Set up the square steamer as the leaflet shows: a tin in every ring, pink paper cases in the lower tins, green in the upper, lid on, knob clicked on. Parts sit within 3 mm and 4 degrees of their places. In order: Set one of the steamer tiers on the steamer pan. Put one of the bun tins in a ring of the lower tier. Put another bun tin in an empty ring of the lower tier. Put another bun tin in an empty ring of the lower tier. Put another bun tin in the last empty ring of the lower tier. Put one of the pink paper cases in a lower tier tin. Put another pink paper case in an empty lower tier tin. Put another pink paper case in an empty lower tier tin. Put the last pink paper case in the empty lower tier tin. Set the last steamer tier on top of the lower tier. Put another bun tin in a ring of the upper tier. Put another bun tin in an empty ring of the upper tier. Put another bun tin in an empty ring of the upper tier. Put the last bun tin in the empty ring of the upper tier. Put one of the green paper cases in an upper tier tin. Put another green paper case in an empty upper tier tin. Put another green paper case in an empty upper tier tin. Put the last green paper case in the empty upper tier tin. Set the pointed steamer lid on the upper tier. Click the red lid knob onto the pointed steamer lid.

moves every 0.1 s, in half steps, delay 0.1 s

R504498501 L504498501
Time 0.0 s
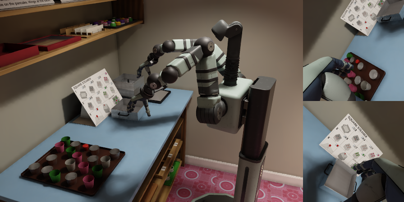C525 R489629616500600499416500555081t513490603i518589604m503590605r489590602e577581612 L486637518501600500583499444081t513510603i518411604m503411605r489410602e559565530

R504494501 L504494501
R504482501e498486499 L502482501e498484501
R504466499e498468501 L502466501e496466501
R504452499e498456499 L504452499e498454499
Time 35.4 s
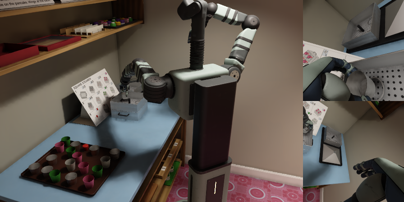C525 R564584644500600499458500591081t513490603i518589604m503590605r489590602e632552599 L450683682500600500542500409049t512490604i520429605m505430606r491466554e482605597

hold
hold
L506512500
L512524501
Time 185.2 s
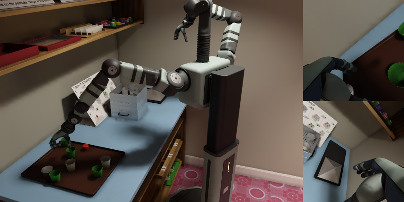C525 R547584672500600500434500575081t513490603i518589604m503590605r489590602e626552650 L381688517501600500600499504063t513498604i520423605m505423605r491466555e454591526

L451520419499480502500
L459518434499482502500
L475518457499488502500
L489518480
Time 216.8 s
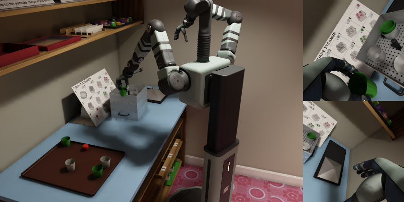C525 R548584672500600499434500575081t513490603i518589604m503590605r489590602e626552650 L456653638500600499579500439044t512490605i520434606m506433606r491466554e506553584

L549498595501538498500
L551498598501538498500
L553498599500538500500e483530530
L555500599502538501500
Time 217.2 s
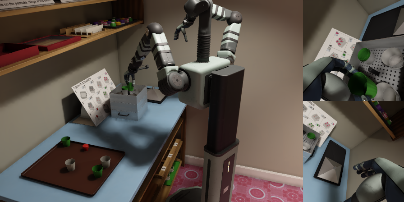C525 R548584672500600499434500575081t513490603i518589604m503590605r489590602e626552650 L466653659500600499559499420044t512490605i520434606m506433606r491466554e504558589

L547504589502536501500
L537520567500528500500e480542532
L523532542500516500500e474540526
L510534517502508499500e482532520
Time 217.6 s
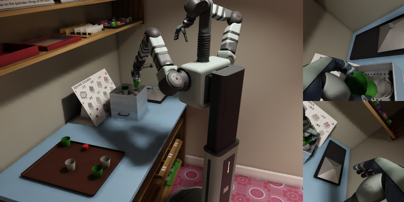C525 R548584673500600499434500575081t513490603i518589604m503590605r489590602e626552650 L474657674500600499542499409044t512490605i520434606m506433606r491466554e500566596

L501526502e492520512
L499514496e496512507
Le497506503
hold
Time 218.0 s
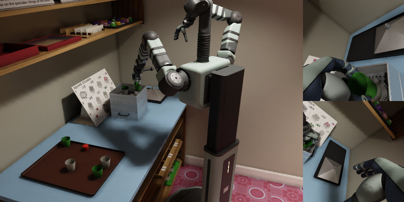C525 R548584672500600499434500575081t513490603i518589604m503590605r489590602e626552650 L474661675500600500541500409044t512490605i520434606m506433606r491466554e499568597

hold
hold
L499498496
L498498493
L496500493
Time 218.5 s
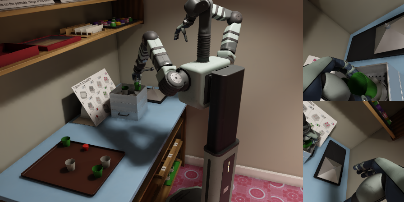C525 R548584673500600499434500575081t513490603i518589604m503590605r489590602e626552650 L474661675500600500541500409044t512490605i520434606m506433606r491466554e499568597

hold
hold
hold
L502510499
L502522501
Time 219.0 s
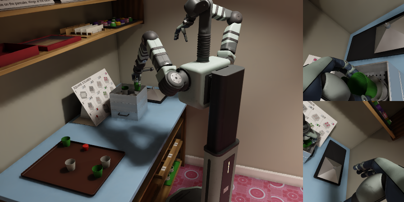C525 R548584673500600499434500575081t513490603i518589604m503590605r489590602e626552650 L474661674500600500541500409044t512490605i520434606m506433606r491466554e499569597

L502530501
L502530501
L502528499
L501520496t500499500m500501500
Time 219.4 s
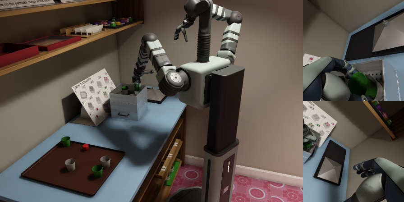C525 R548584673500600499434500575081t513490603i518589604m503590605r489590602e626552650 L474666675500600500541500409044t512490605i520434606m506433606r491466554e498572599

L501512496
Lt500501500i500499500m500499500e489510501
hold
L499498498t500501500i500498500m500499500
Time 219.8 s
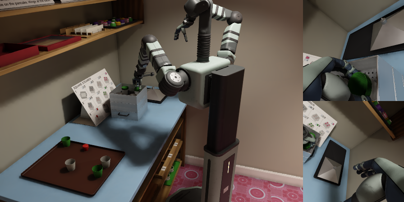C525 R548584672500600499434500575081t513490603i518589604m503590605r489590602e626552650 L475670675500600500541500409045t512491605i520434606m506432606r491466554e497574600

Lt500502500i500498500m500499500
Lt500503500i500496500m500497500
Lt500504500i500495500m500495500
Lt500502500r500500501
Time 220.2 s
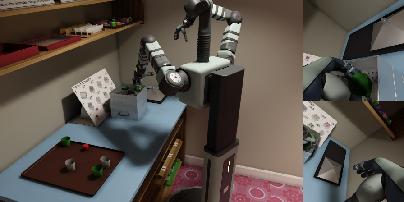C525 R548584672500600499434500575081t513490603i518589604m503590605r489590602e626552650 L475670675500600500541500409049t512492605i520431606m506431606r491466554e497574600

L499494496
L499472496t500502500i500497500m500498500
L495450490500498500500
L472452467500494500500
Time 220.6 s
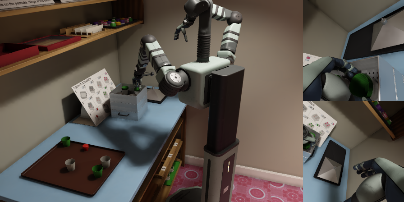C525 R548584673500600499434500575081t513490603i518589604m503590605r489590602e626552650 L474666675500600500541500409056t512495605i520426606m506426606r491466555e498571598

L447466439500492500500
L429484421500492500500
L424494418500490500500
L424500418500490500500
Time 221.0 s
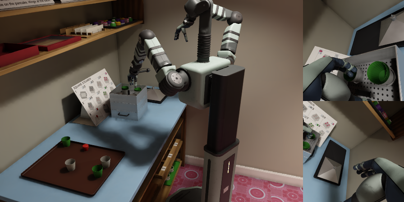C525 R548584672500600499434500575081t513490603i518589604m503590605r489590602e626552650 L463660663500600500546500411058t512496605i520425606m506426606r491466555e491564589

L426498418500490500500
L428498419500490500500
L428500419498490499500
L428502419498490499500
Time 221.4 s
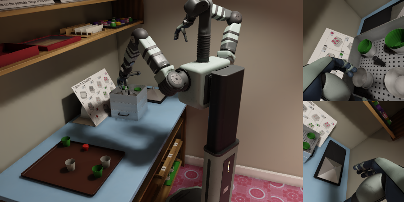C525 R548584672500600499434500575081t513490603i518589604m503590605r489590602e626552650 L448660646500600500553500415058t512496605i520425606m506426606r491466555e483562579

L428506419500490500500
L429514421500490500500
L429520421500490500500
L430526424500490500500
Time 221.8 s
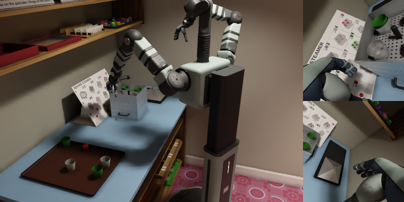C525 R548584672500600499434500575081t513490603i518589604m503590605r489590602e626552650 L435662631500600500558500418058t512496605i520425606m506426606r491466555e477562571

L431532422500490500500
L432532424499490502500
L430532424499490502500
L432532424500490500500
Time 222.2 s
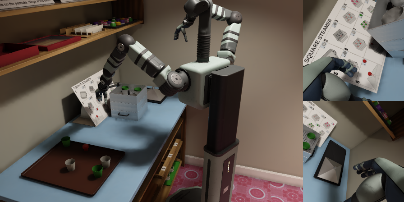C525 R547584672500600499434500575081t513490603i518589604m503590605r489590602e626552650 L418669613500600500564500423058t512496605i520425606m506426606r491466555e467569561

L430532424500490500500
L434532425500492500500
L432534424500492500500
L432534424500490500500
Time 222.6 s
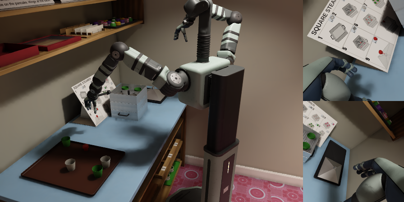C525 R547584672500600500434500575081t513490603i518589604m503590605r489590602e626552650 L404676597500600500569500428058t512496605i520425606m506426606r491466555e459577553

L432532424500490500500
L432532424500490500500
L434532427501490502500
L434532427501490502500
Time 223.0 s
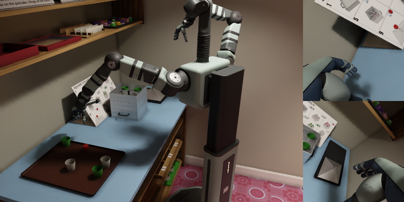C525 R547584672500600500434500575081t513490603i518589604m503590605r489590602e626552650 L389684582501600500574499433058t512496605i520425606m506426606r491466555e454589546

L436530427500490500500
L442530435500490500500
L454528449
L473524469499496502500
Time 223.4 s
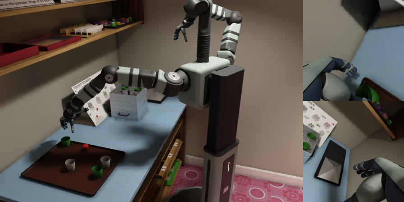C525 R547584672500600500434500575081t513490603i518589604m503590605r489590602e626552650 L377690569501600500578499437058t512496605i520425606m506426606r491466555e451600542

L490520485
L499510498
L502502499
hold
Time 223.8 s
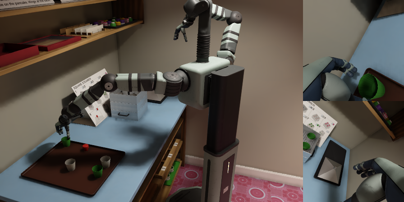C525 R547584672500600500434500575081t513490603i518589604m503590605r489590602e626552650 L373695564500600500579500439058t512496605i520425606m506426606r491466555e450608540

hold
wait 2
L506498502
L508496502
hold
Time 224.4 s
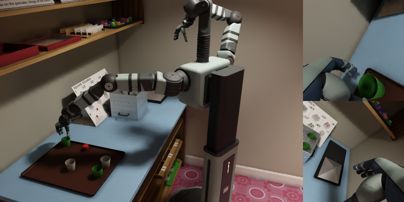C525 R547584672500600500434500575081t513490603i518589604m503590605r489590602e626552650 L373695564500600500579500439058t512496605i520425606m506426606r491466555e450607540

hold
hold
L504506501
L504516501
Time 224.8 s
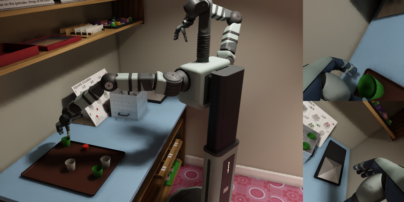C525 R547584672500600500434500575081t513490603i518589604m503590605r489590602e626552650 L373695564500600500579500439058t512496605i520425606m506426606r491466555e450607540

L506524502
L504528501i499501500m500502500
L504522501t500497500i499504500m500505500
L504514501
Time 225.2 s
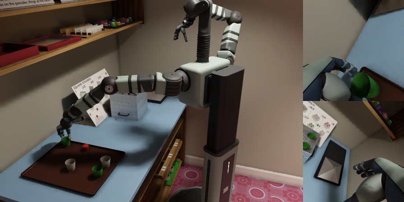C525 R547584672500600500434500575081t513490603i518589604m503590605r489590602e626552650 L374701565500600499579500439056t512496605i520426606m506428606r491466555e450613541

L504504501t500497500i500504500m500505500
L504500499t500497500i500504500
Lt500497500
Lt500496500
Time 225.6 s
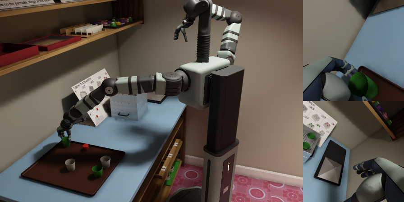C525 R547584672500600500434500575081t513490603i518589604m503590605r489590602e626552650 L374702565500600500579500439047t512492605i520431606m506432606r491466555e450614541

Lt501500500
L502494501t501495500i500503500m500503499r500500499
L502476499t501490499i500506499m499507498r500500498
L504452501500502500500t500488498i500506499m499508498r500500497
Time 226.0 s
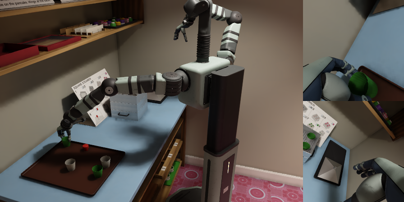C525 R547584672500600500434500575081t513490603i518589604m503590605r489590602e626552650 L374700565500600500579500439043t513489605i520434605m505434605r491466554e450612541

L511426505500504500500i500506499m500508498
L522412517500506500500t500492499i500504500m500506499r500500498
L544422536500510500500t500495500i500502500m500505500r500500498
L564440554500512500500t500496500i500501500m500504500r500500498e519414512
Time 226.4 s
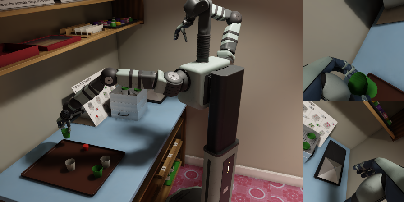C525 R547584672500600500434500575081t513490603i518589604m503590605r489590602e626552650 L378685569500600500576500435042t513489604i520435605m505435605r491466551e452595541

L575456563500512500500t500497500r500499499
L578462568500510500500t500497500i499500500m500503500
L578464568498510499500t500498500r500499501
L576464568498510499500m500502499r500500502
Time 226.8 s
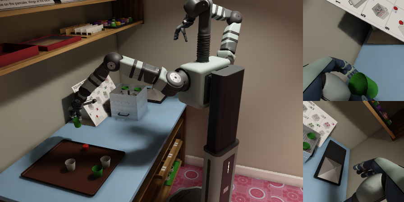C525 R547584672500600500434500575081t513490603i518589604m503590605r489590602e626552650 L391678581500600500572501430043t513491604i520435605m505435606r491466550e455583544

L577464566500512500500t500498500
L578464568500512500500i501500500r500500502
L578464568501510498500t500498500m500502500
L579464571501510498500
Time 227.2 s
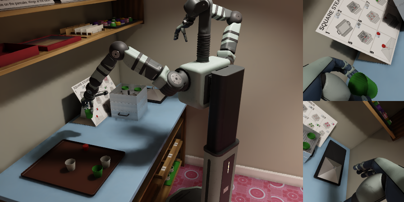C525 R547584672500600500434500575081t513490603i518589604m503590605r489590602e626552650 L407670595499600500566500425044t513491605i520435605m505435605r491466553e462571551

L578464568500510500500r500501501
L578464568500512500500
L576462568500512500500
L578462568501512498500
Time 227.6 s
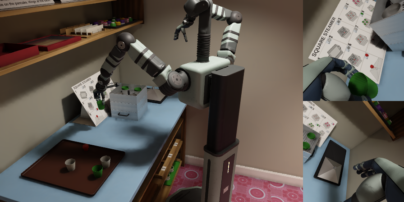C525 R547584672500600500434500575081t513490603i518589604m503590605r489590602e626552650 L425662612500600500559500419044t513491605i520435605m505435606r491466554e473561560

L577466566501510498500t499499500
L577466566500510500500r500500501
L578470568500510500500
L579474571500512500500t500498500
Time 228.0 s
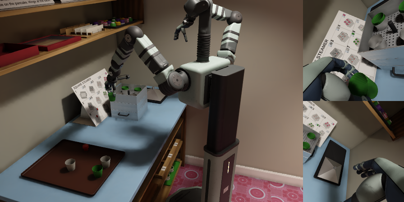C525 R547584672500600500434500575081t513490603i518589604m503590605r489590602e626552650 L441655627500600500552500415044t512492605i520435605m505435606r491466554e482555567

L578482568500512500500
L580488569502512501500
L580494569502510501500
L578500568500510500500
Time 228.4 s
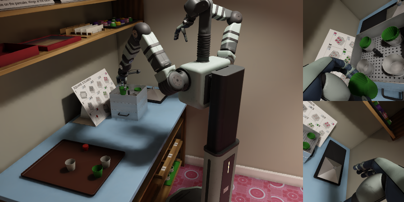C525 R548584672500600499434500575081t513490603i518589604m503590605r489590602e626552650 L455653640500600500546500411044t512492605i520435605m505435606r491466555e489554573

L562516553500508500500
L543532537500506500500
L522536519
L507530504
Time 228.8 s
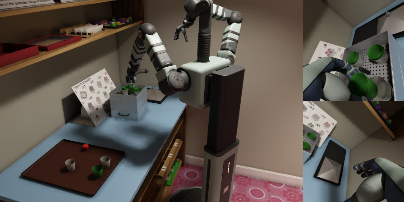C525 R548584673500600499434500575081t513490603i518589604m503590605r489590602e626552650 L467657651500600499541499409044t512492605i520435605m505435606r491466555e495556582

L499516496
hold
hold
hold
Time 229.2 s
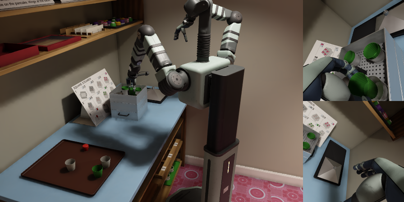C525 R548584672500600499434500575081t513490603i518589604m503590605r489590602e626552650 L467660651500600500541500409044t512492605i520435605m505435606r491466555e494559585

L501498498
hold
L499500498
L497500497
hold
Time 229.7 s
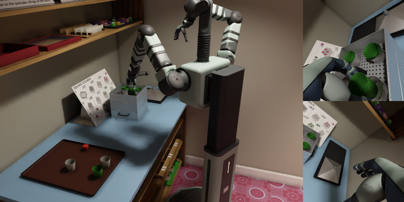C525 R548584672500600499434500575081t513490603i518589604m503590605r489590602e626552650 L466661651500600500541500409044t512492605i520435605m505435606r491466555e494559585

hold
hold
L502512499
L504524501
L503532503
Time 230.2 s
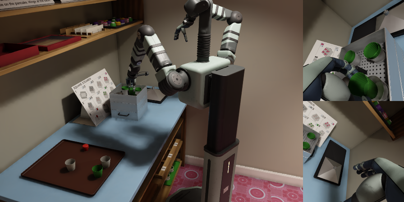C525 R548584672500600499434500575081t513490603i518589604m503590605r489590602e626552650 L466662651500600500541500409044t512492605i520435605m505435606r491466555e493560586

L503532503
L502528499
L501520496t500499500
L501510498m500501500
